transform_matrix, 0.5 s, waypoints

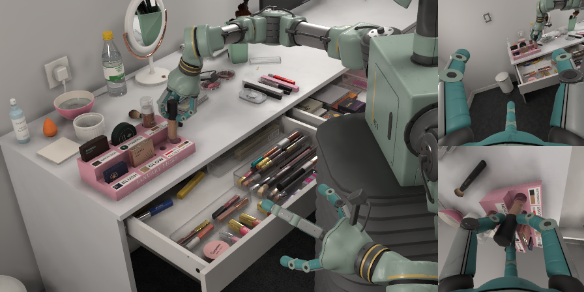R 564 -375 121, 36 -16 -92, 7 99 -15, 24, tips 0 -21 146, 16 10 146, -18 10 145. L 344 266 259, 61 -79 -7, -76 -61 22, 142, tips 0 82 147, 71 -41 147, -71 -41 147. Base. Camera 482 1070 953, -2 -83 -55, -100 7 -6
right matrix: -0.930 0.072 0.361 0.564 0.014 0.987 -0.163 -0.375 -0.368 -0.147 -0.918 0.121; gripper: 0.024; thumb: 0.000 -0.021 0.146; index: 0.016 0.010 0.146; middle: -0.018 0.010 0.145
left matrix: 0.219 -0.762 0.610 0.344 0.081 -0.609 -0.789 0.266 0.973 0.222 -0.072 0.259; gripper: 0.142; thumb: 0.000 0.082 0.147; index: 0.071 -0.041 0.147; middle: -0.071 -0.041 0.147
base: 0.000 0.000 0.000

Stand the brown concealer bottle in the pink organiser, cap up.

right matrix: -0.930 0.073 0.361 0.564 0.014 0.987 -0.163 -0.376 -0.368 -0.146 -0.918 0.117; gripper: 0.010; thumb: -0.001 -0.006 0.140; index: 0.004 0.003 0.140; middle: -0.002 -0.001 0.136
left matrix: 0.219 -0.762 0.610 0.343 0.079 -0.609 -0.789 0.267 0.973 0.221 -0.073 0.259
